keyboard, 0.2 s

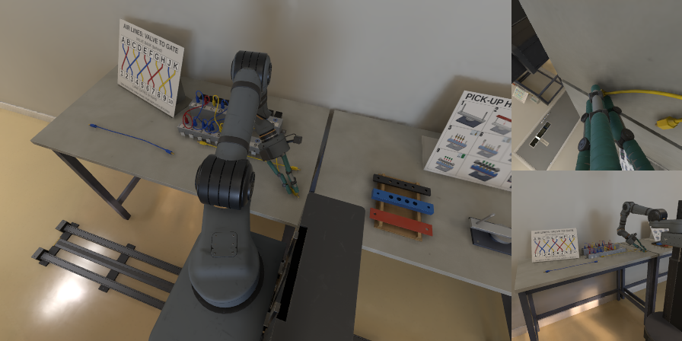R 136 775 464, 44 65 -62, -37 76 54, 18. Base. Camera 796, 0 82 57, 100 0 0

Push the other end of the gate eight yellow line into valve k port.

> r12 x17
